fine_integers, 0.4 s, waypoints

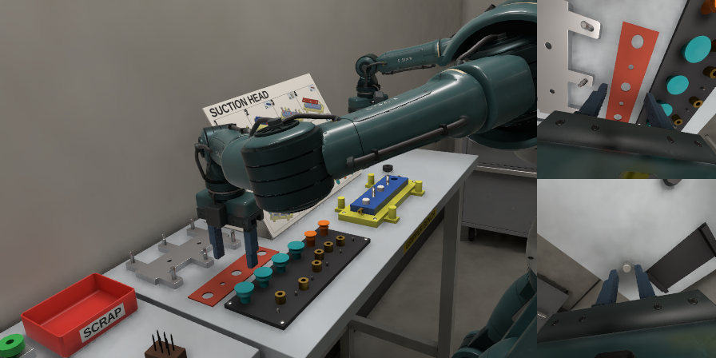R 543 -429 48, 0 1 -100, 54 84 0, 29. L 457 321 38, 0 0 -100, -100 -3 0, 65. Base. Camera -67 893 468, 57 -75 -35, -81 -58 -8
54296,-42856,4784,-8807,-30115,-91,2939,45676,32070,3845,22499,-21851,-2,6466,0,0,0

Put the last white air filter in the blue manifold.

54285,-42880,2702,-8839,-30101,-105,2939,45673,32070,3843,22500,-21850,-2,6466,4,-11,-1
